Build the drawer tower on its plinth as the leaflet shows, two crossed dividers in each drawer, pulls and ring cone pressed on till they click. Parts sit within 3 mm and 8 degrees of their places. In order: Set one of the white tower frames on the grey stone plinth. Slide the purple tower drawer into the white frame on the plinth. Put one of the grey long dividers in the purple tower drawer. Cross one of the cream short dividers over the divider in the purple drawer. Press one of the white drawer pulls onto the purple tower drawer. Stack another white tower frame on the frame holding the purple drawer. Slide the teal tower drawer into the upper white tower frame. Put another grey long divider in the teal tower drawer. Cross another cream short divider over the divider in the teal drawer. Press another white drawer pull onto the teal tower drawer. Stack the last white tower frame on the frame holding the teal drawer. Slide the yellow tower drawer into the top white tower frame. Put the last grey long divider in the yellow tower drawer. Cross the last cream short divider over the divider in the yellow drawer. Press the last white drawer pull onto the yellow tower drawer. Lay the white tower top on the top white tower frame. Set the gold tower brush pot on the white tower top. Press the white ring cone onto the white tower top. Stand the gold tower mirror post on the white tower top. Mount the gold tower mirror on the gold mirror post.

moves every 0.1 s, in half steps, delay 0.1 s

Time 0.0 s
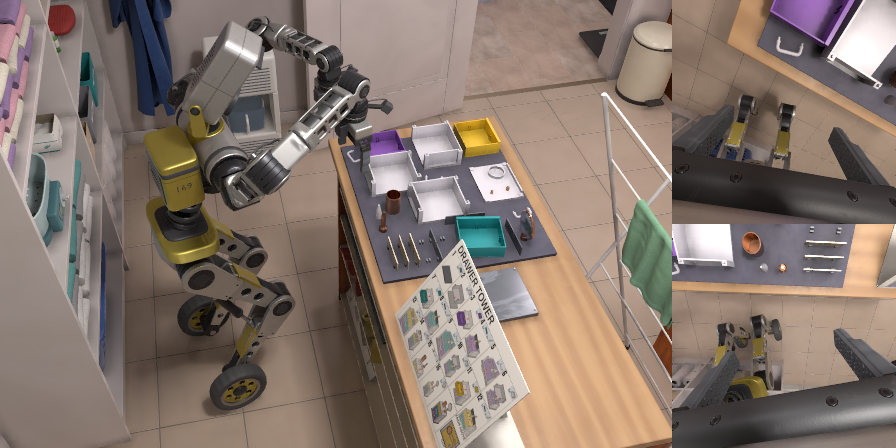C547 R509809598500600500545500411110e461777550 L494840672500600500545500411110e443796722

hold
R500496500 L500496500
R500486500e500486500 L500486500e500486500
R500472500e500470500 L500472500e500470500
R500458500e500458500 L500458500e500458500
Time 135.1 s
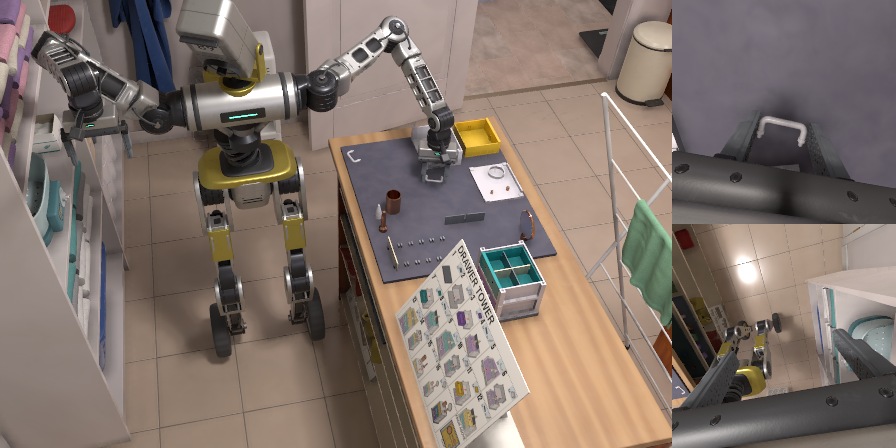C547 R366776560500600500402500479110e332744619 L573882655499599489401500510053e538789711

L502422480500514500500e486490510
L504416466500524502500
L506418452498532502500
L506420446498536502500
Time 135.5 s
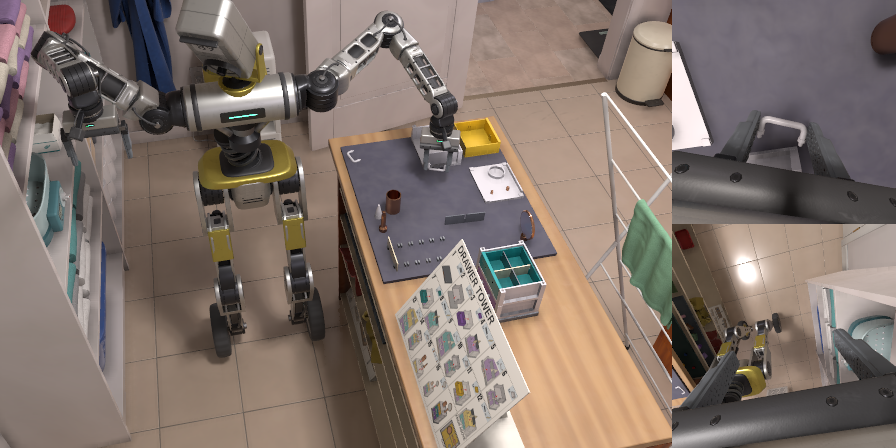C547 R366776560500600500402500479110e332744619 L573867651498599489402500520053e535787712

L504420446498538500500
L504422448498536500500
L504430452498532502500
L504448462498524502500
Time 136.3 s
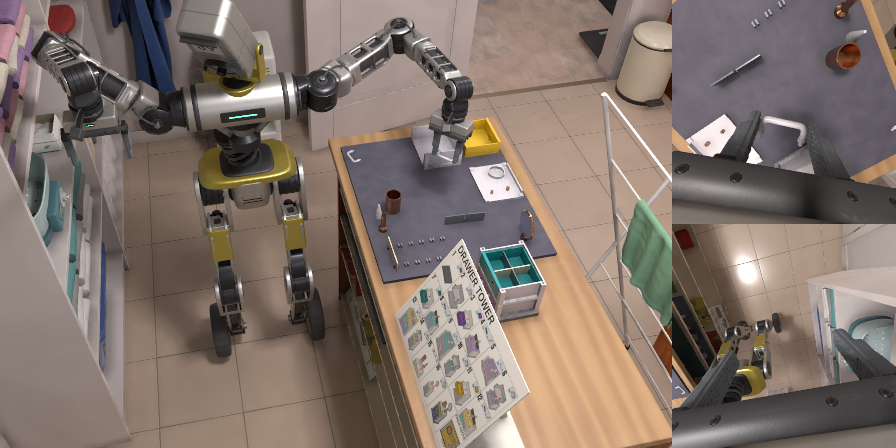C547 R366776560500600500402500479110e332744619 L575841634492599489417500556053e544786703

hold
B504500500
B513500500
B526500499
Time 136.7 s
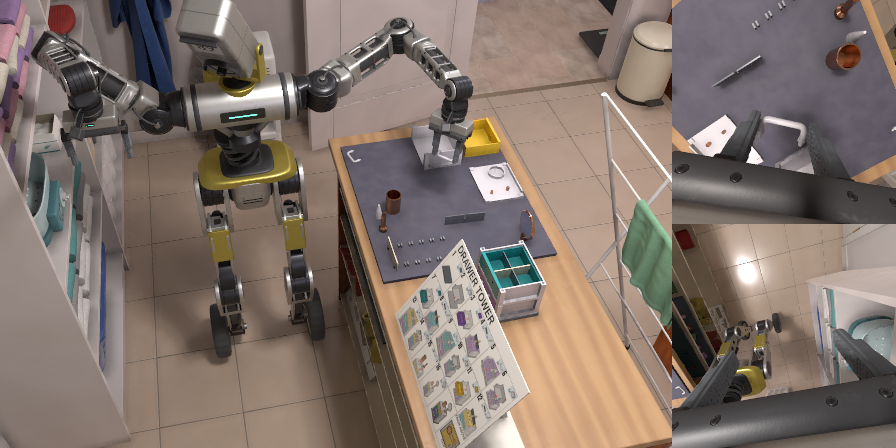C547 R366776559500600500402500479110e332744618 L575841633492599488417500556053e544786703

B539500498
B550500498
B558500498
B562500498
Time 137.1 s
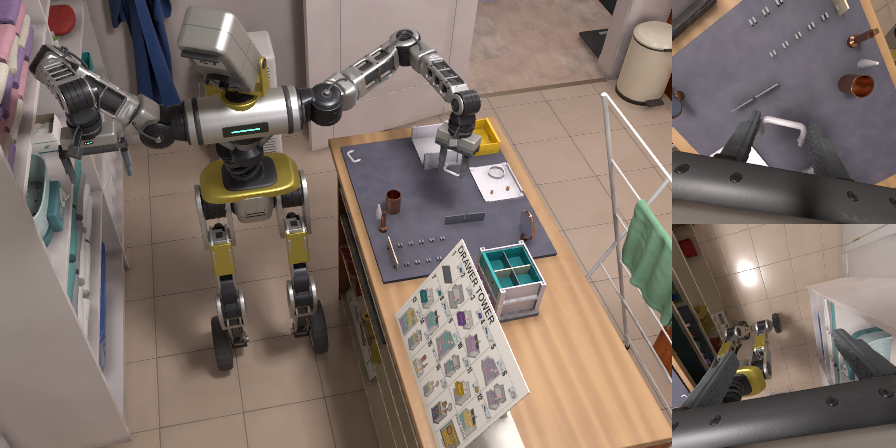C547 R369776542500600500402500480110e335744604 L578841616492599488418500557053e547786688

B564500498
B562500498
B557500498
B549500498
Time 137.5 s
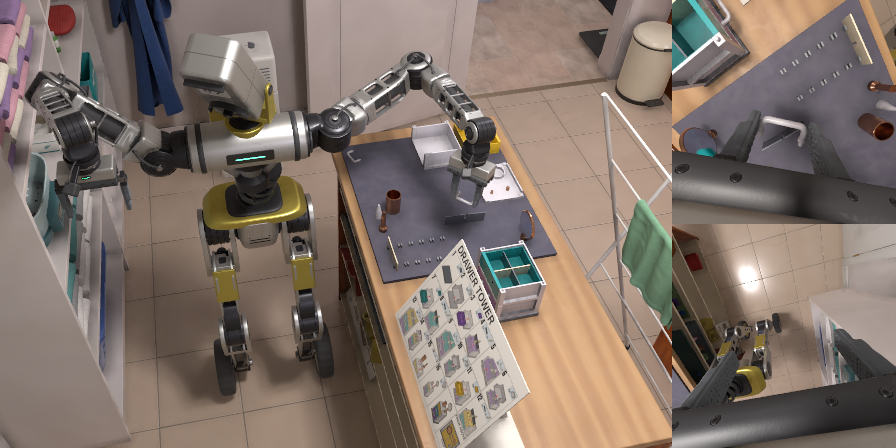C547 R374776516500600500402500480110e340744579 L584841588492599489418500557053e553786661

B539500499
B527500499
B513500500
hold
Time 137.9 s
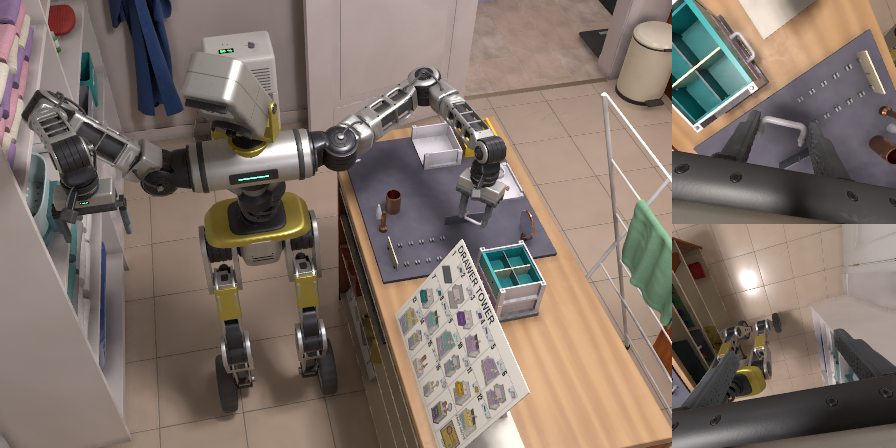C547 R377776501500600500402500481110e343744562 L587841572492599489418500557053e557786643

hold
hold
hold
hold
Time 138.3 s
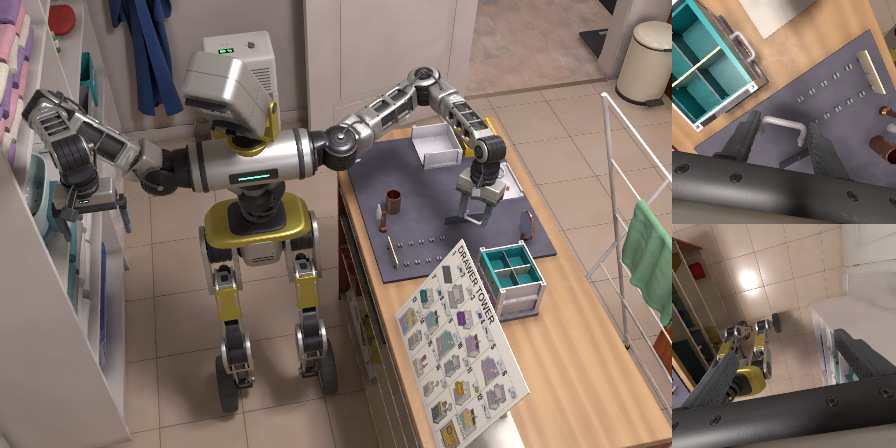C547 R377776502500600500402500480110e343744561 L586841573492599489418500557053e557786643

hold
L498480502
L498462500
L498462494500504500500
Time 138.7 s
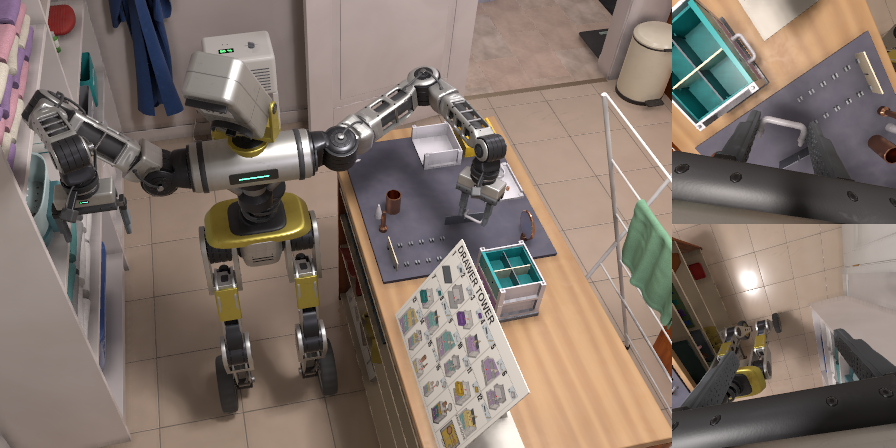C547 R377776501500600500402500480110e343744561 L586838573492599489418500557053e557786643

L500476484500510500500
L502500470500520502500
L504520460500528502500
L504530452498534500500
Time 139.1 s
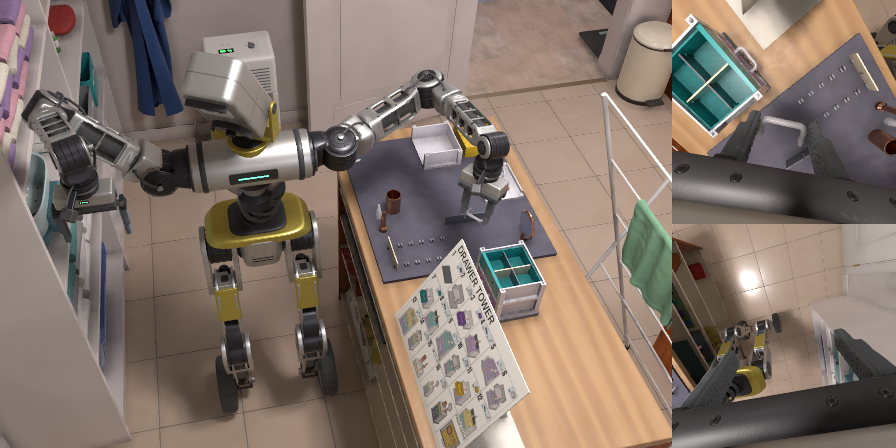C547 R377776501500600500402500480110e343744561 L586835569490599489425500566053e559786640

L504532448498536500500
L506534446498536500500
L506536446498538502500
L506536446498538502500
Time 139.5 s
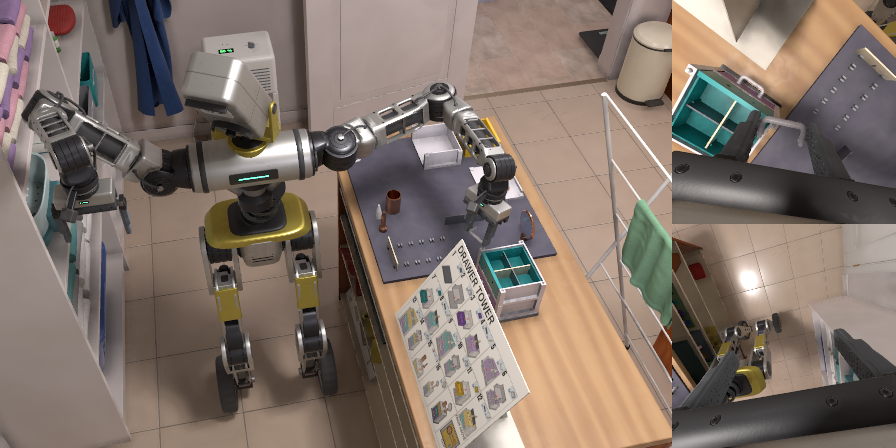C547 R377776501500600500402500480110e343744561 L587842558487599491444500583053e566789630

L506534448498536502500
L504532450498534500500
L504532454500532500500
L504540464500526500500
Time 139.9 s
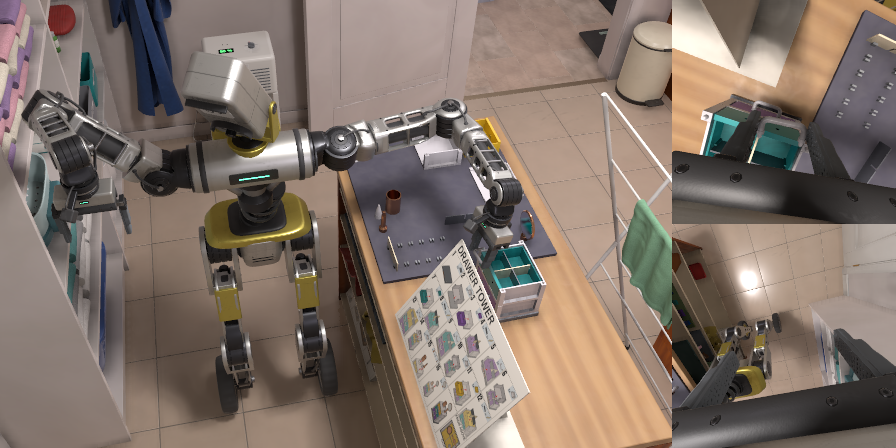C547 R377776501500600500402500480110e343744561 L588850547484598494468500595053e571794619

L502548476500516500500
L500548490498508500500
L500540498
L500522500
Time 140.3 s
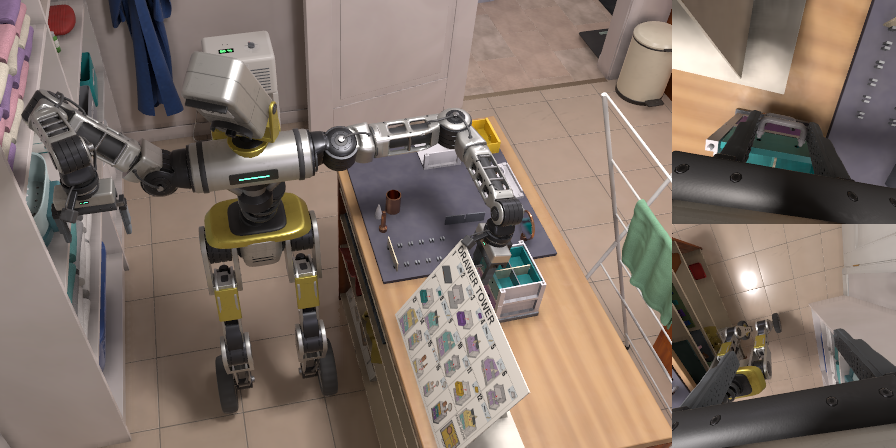C547 R377776501500600500402500480110e343744561 L589859542483598496479500598053e573797612

hold
L500500500
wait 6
L506500502
L512500502
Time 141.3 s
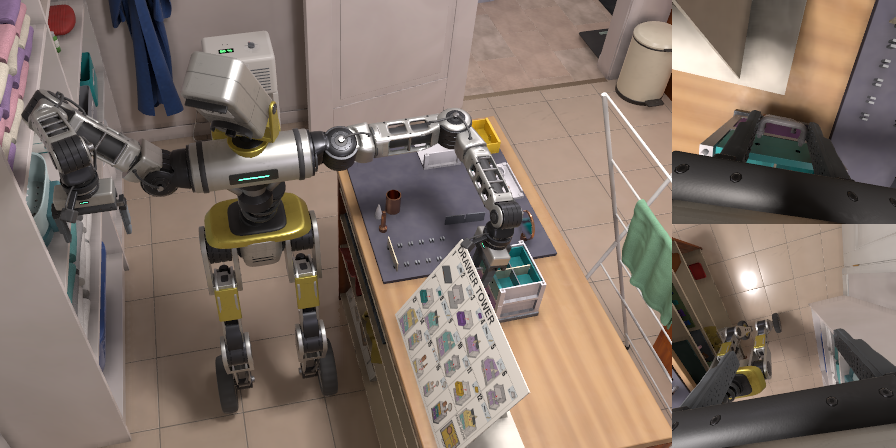C547 R377776501500600500402500480110e343744561 L589861542483598496479501598053e573797612

L514500502
L512500502
L510500502
L510500502
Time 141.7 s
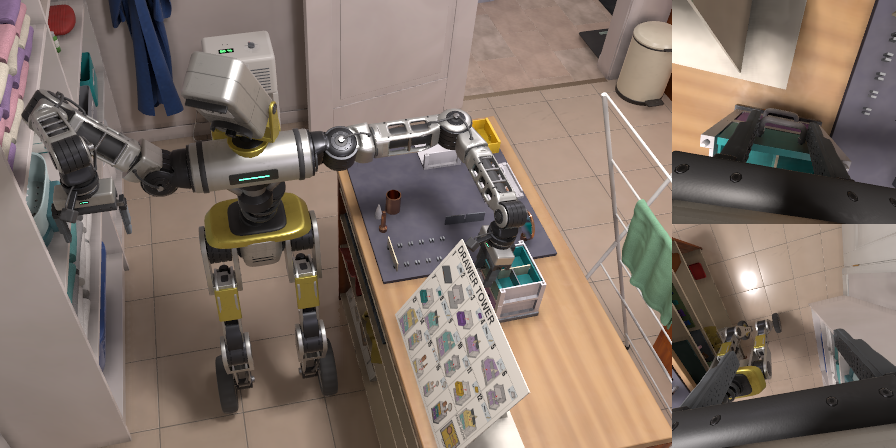C547 R377776501500600500402500480110e343744561 L591861543483598496479501598053e573797611

L508500502
L504500502502500500500
hold
hold
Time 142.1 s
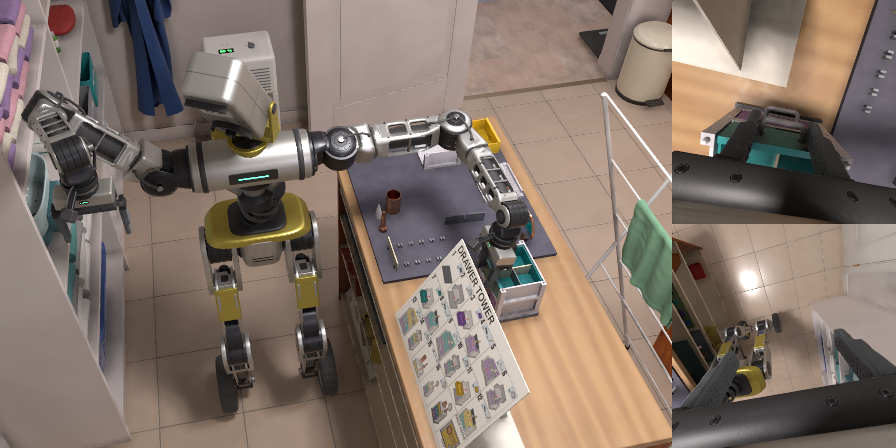C547 R377776501500600500402500480110e343744561 L592861543483598496479500598053e574797611

L506500502
L510502502
L512502504
L514504504
L514504504
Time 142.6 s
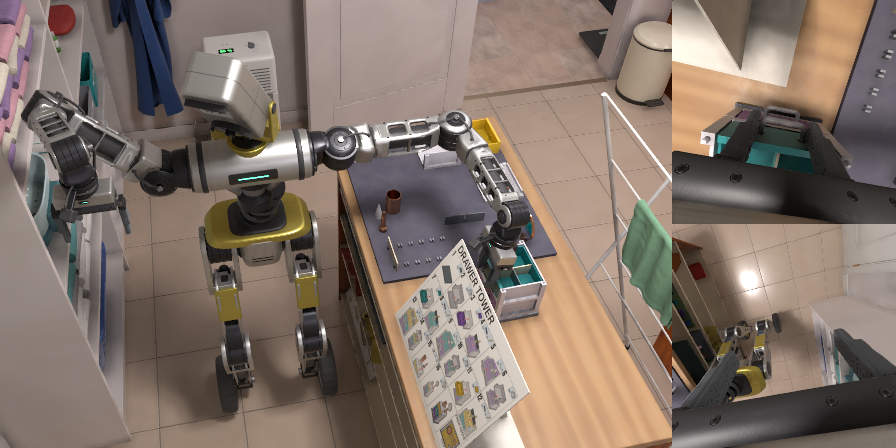C547 R377776501500600500402500480110e343744561 L593861543482598496479500598053e574797610

hold
hold
L508502502
L504502502
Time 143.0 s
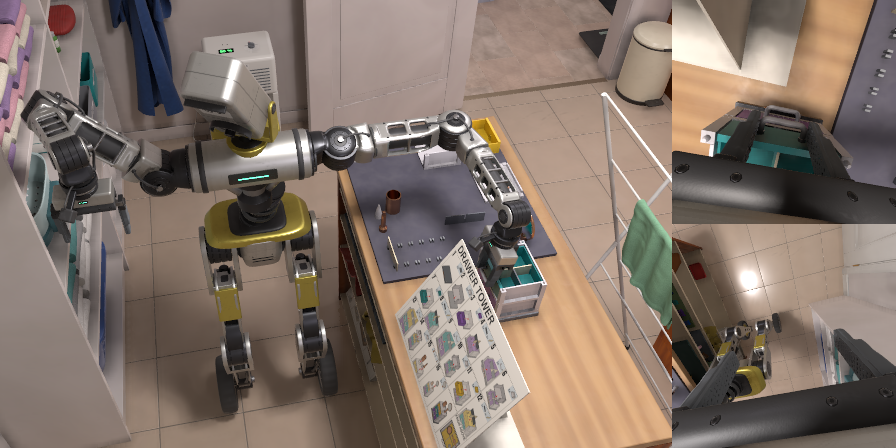C547 R377776501500600500402500480110e343744561 L593861543481598496479500598053e574797610

L500500502
L498500502
L496500502
hold
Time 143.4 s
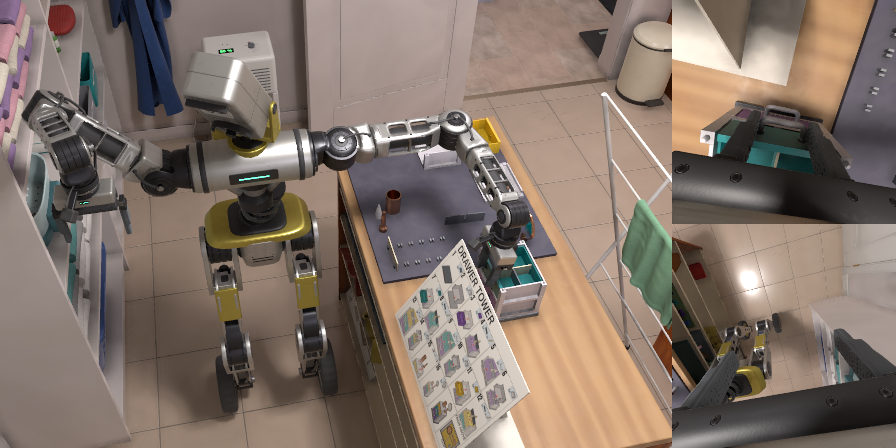C547 R377776501500600500402500480110e344744561 L593861543483598496479500598053e574797611

hold
L500500500
L500500500500500500513
hold
hold
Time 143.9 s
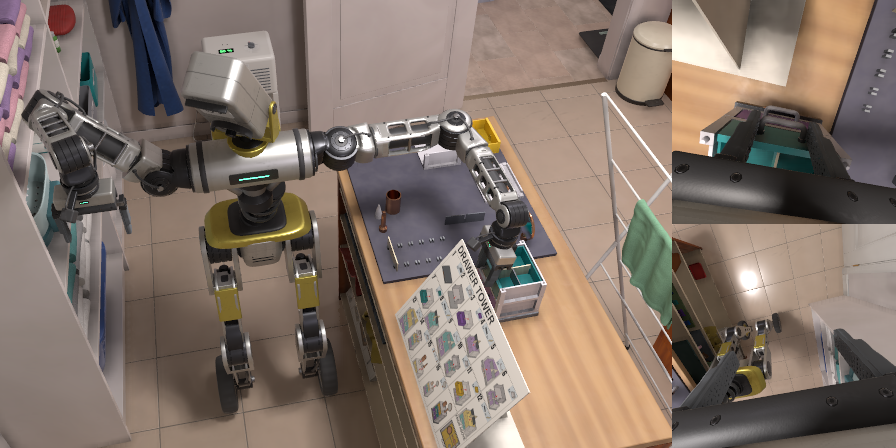C547 R377776501500600500402500480110e343744561 L592861543483598496479500598058e574797611

hold
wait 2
L500480500
L500460500
L500440502
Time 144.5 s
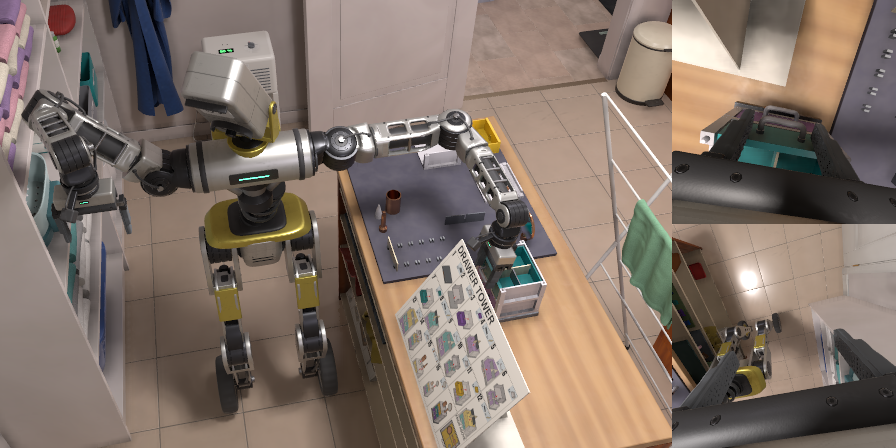C547 R377776501500600500402500480110e343744561 L592860543483598496479500598066e573797611

L500434504500500500460
L502444520502500496500
L504462542502500492500
L508480570504500486500e480480560
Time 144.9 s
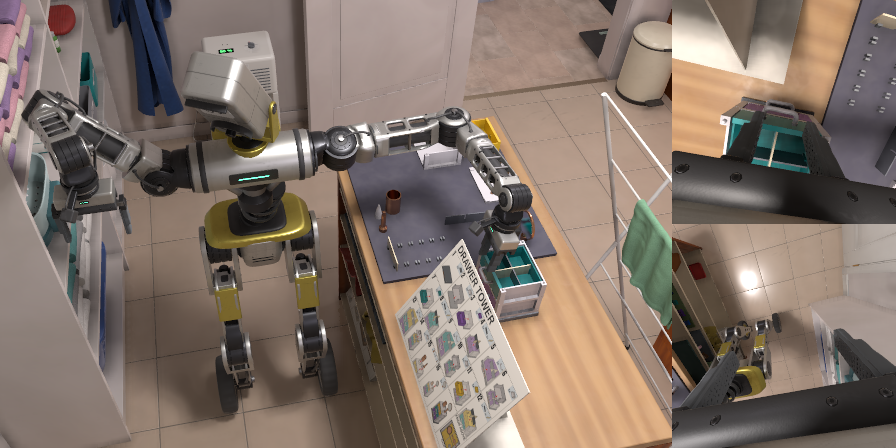C547 R377776501500600500402500480110e343744561 L592847545484599496479500598031e573795613

L510494592504500482500e468478580
L510500604504500480500
L512502606506502478500
L512500606506502478500
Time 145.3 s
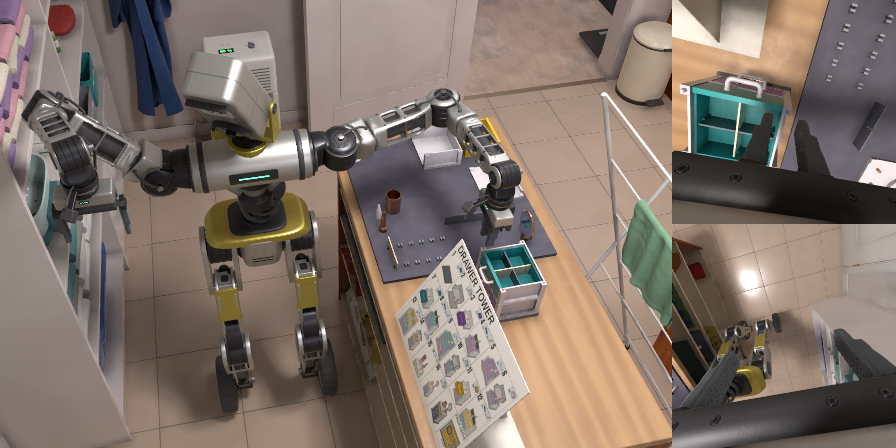C547 R377776501500600500402500480110e343744561 L595845563497600499479501598026e567790629

L510500606506500480500
L510500602504500480500
L510502592504502480500e438490560
L506518568504502486500
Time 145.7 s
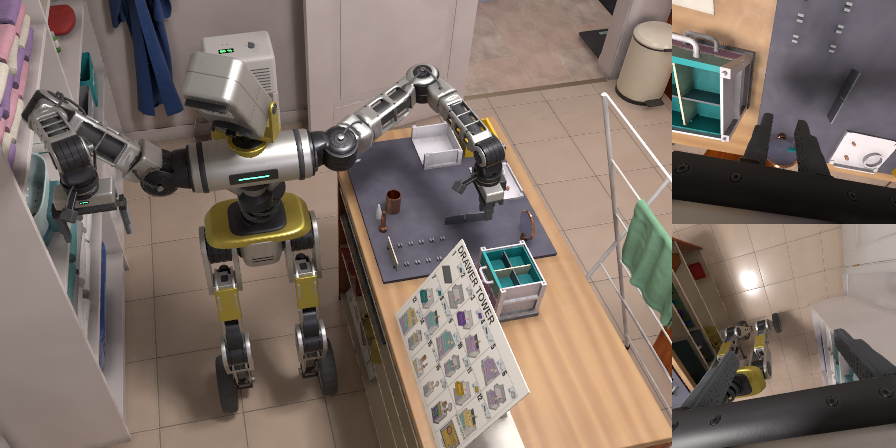C547 R377776501500600500402500480110e343744561 L597845585512599502480500598026e554784646

L504534542502500492500
L502540520
L502536508
L500522500
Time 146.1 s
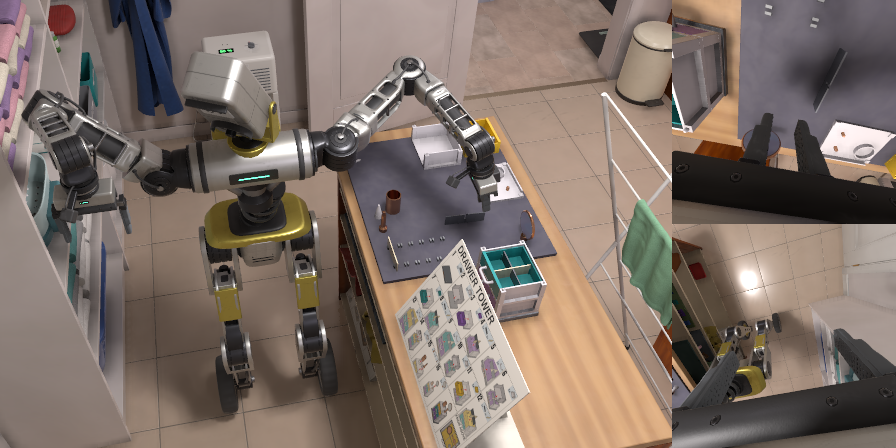C547 R377776501500600500402500480110e343744561 L598851596520598504480500598026e547784652

hold
hold
hold
B497500500
B491500500
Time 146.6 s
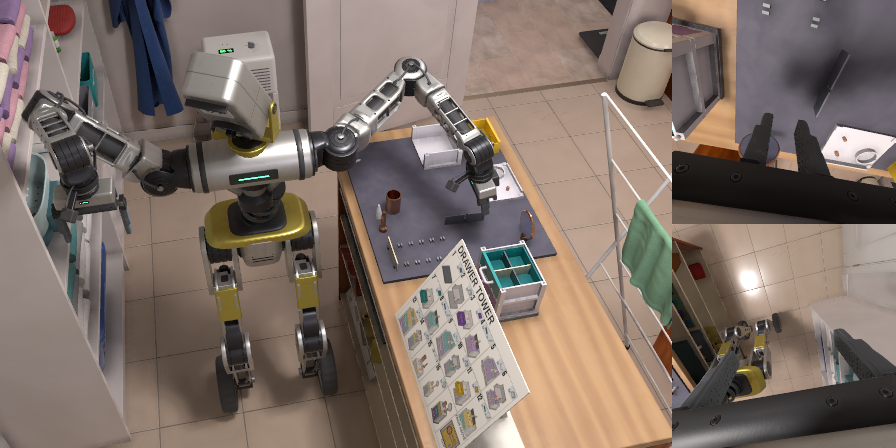C547 R377776501500600500402500480110e343744561 L598854596520598504480500598026e547785652

L500500502 B482500500
B472500501
B463500501
B455500501
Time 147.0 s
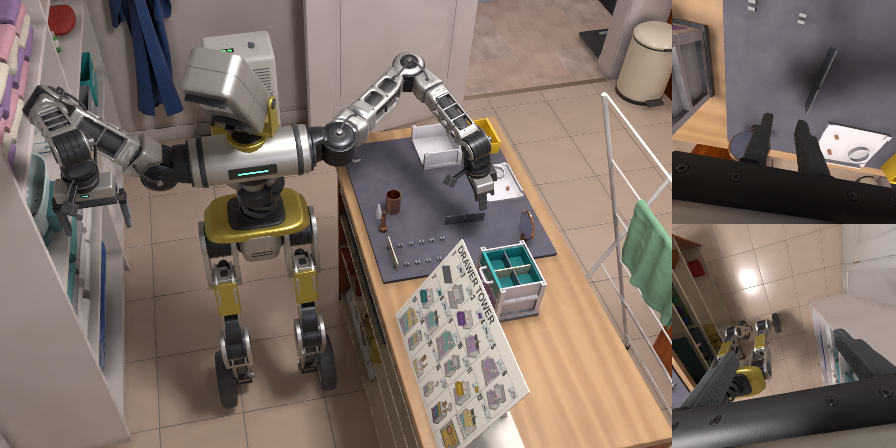C547 R376776508500600500402500480110e342744568 L597854602520598504480500598026e546785659

B448500501
B442500501
B437500501
B433500502
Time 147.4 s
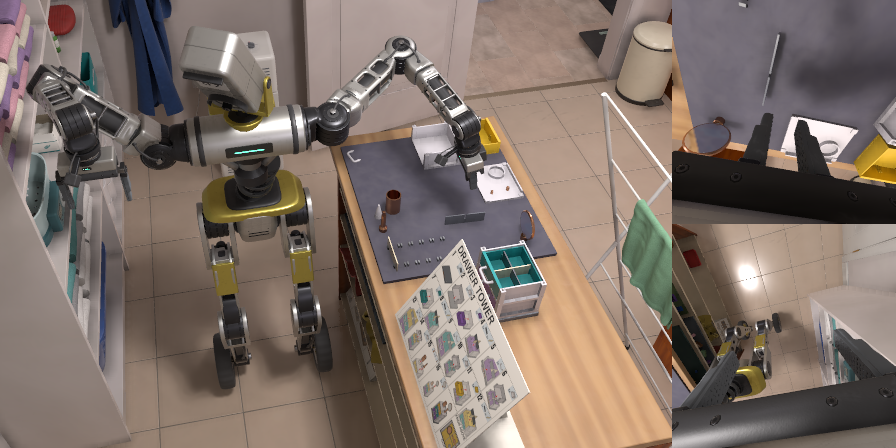C547 R372776529500600500402500480110e338744588 L593854624520598504480500598026e542785680

B431500502
B430500501
B430500501
B431500502
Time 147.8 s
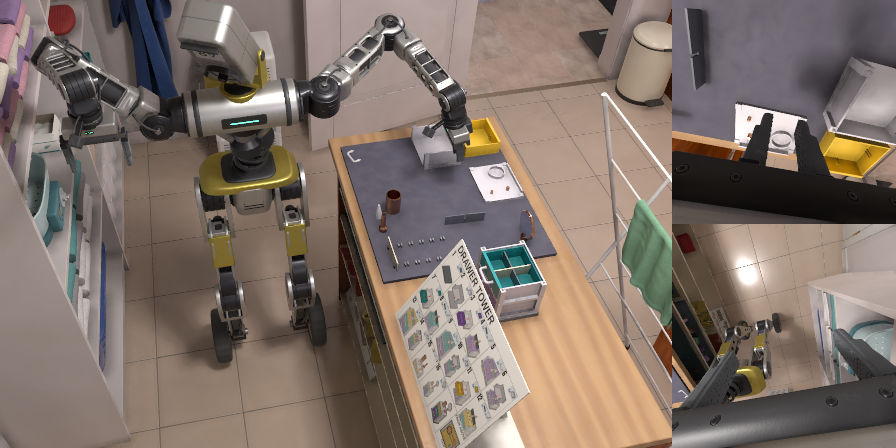C547 R367776557500600500402500480110e332744617 L587854653520598504479500598026e535785709

B434500502
B438500501
B444500501
B450500501
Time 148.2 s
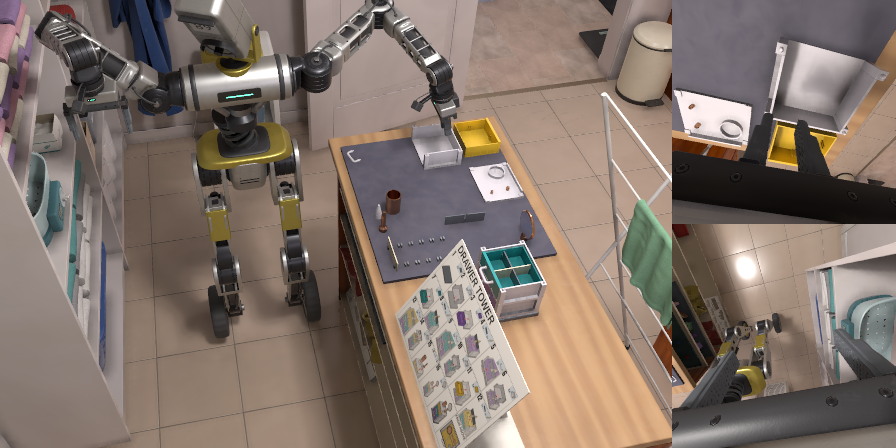C547 R361776585500600500402500479110e327744644 L581854682520598504479500598026e529785737

B458500501
B466500501
B475500501
L500500498502500500500 B484500500
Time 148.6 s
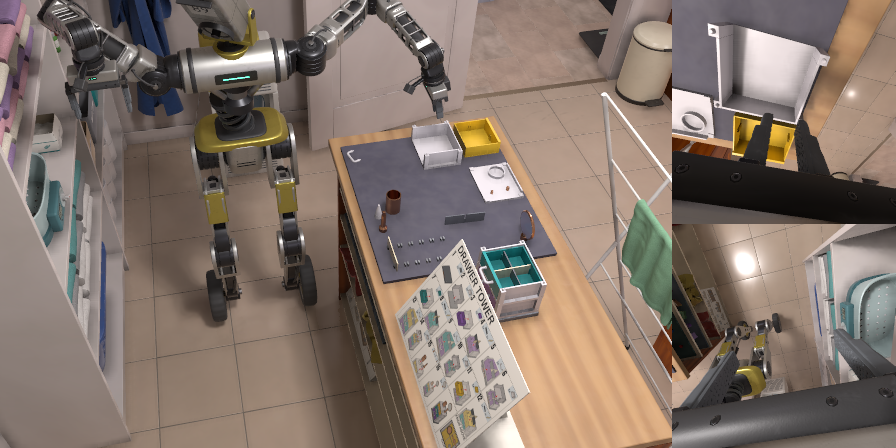C547 R357776603500600500402500479110e323744662 L577854701520598504479500598026e525785756

hold
hold
hold
L498520502 B499500500
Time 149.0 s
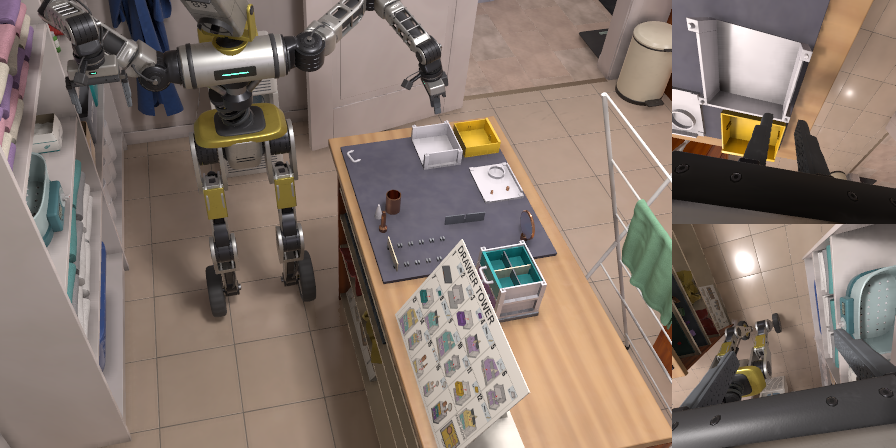C547 R357776607500600500402500479110e322744666 L576854705520598505479500598026e525785760

L494544508500502500500
L494564508
L494572504
L496574500e514520494
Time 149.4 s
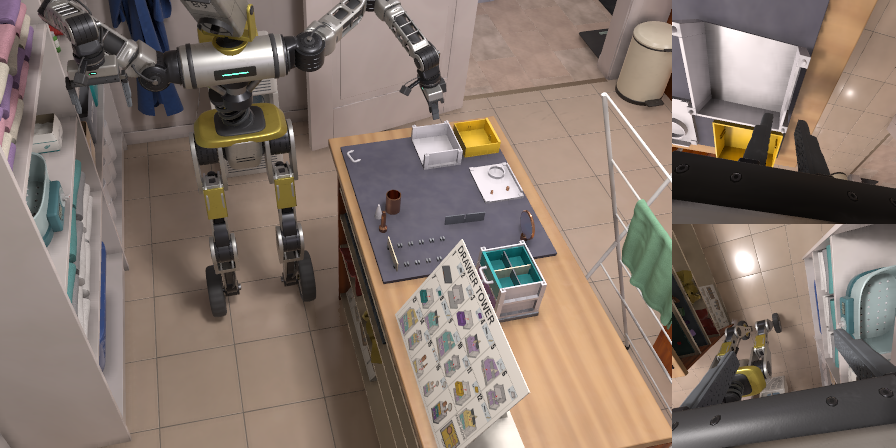C547 R357776607500600500402500479110e322744666 L575862706520598505480500598026e525785759

L498568502
L500552500
L500536500
L500518500
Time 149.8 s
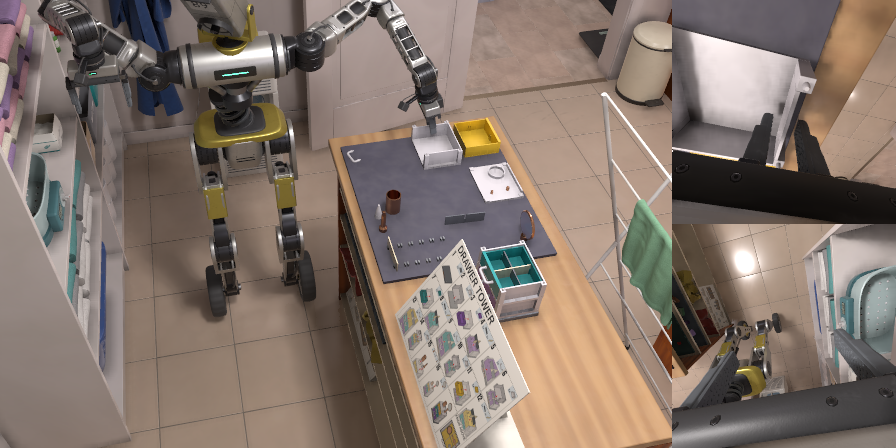C547 R357776607500600500402500479110e322744666 L575876706520598505480499598026e529789757

hold
hold
L500500500500500498474
hold
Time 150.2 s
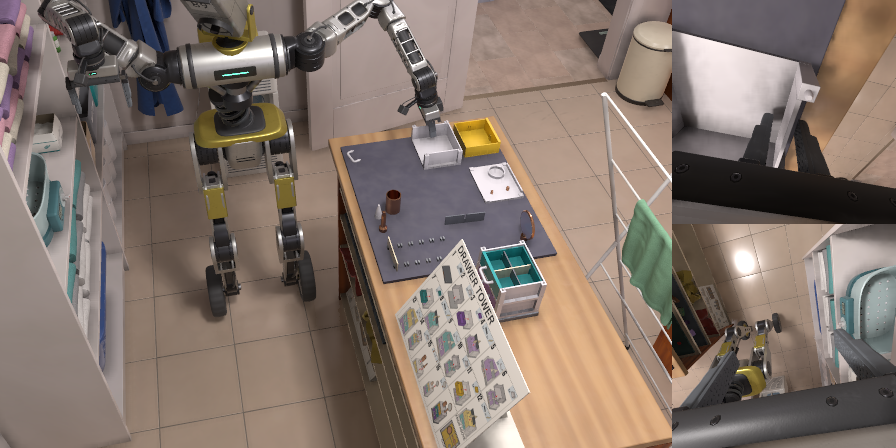C547 R357776607500600500402500479110e322744666 L575878706520598505479500598026e530789757

L500500500500500500500
hold
hold
hold
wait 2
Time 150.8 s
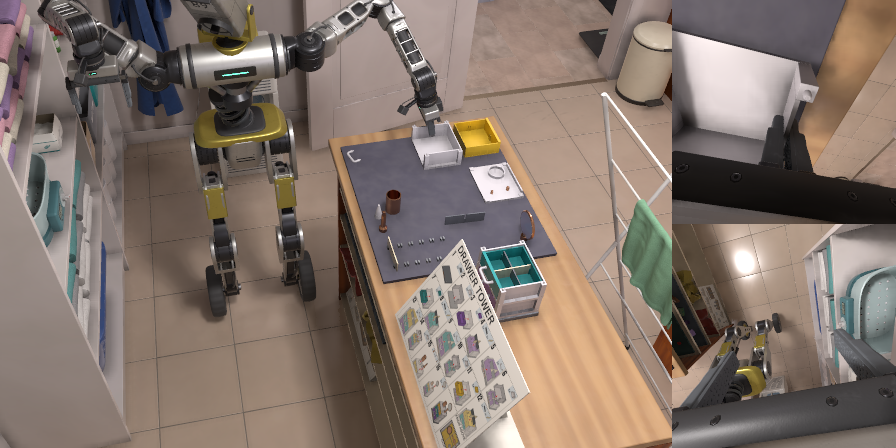C547 R357776607500600500402500479110e322744666 L575878706520598504480500598004e529789757

L500500498
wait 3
L500478498
L500456496
L504442482e494494504
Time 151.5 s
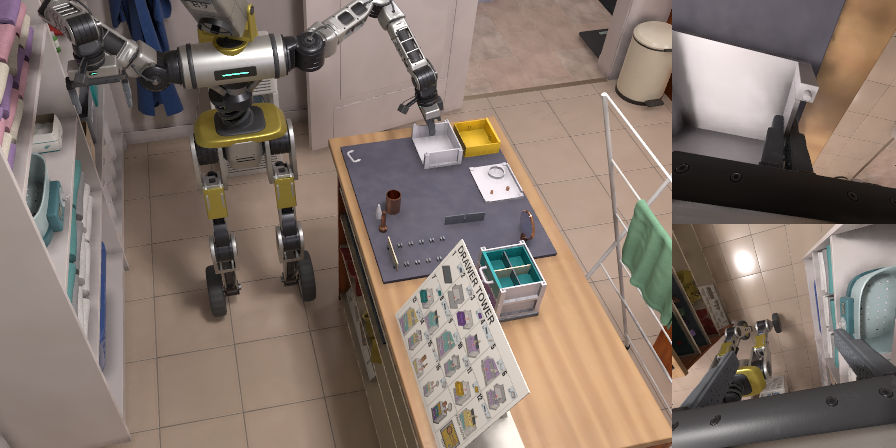C547 R357776607500600500402500479110e322744666 L575875706520598505480499598004e529789757

L510440464
L520448434
L526460410
L528466394e560520434
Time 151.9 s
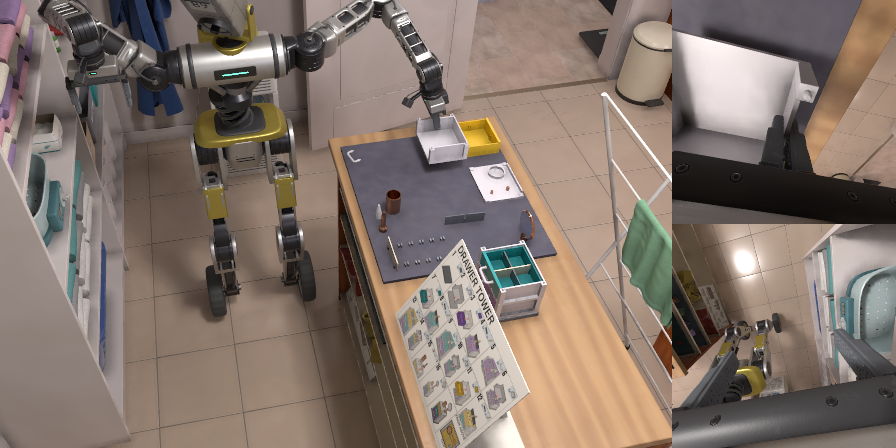C547 R357776607500600500402500479110e322744666 L578864696520598505480499598004e531788754

L530466394498498500500e558528428
L530464394
L530464394
L528464394
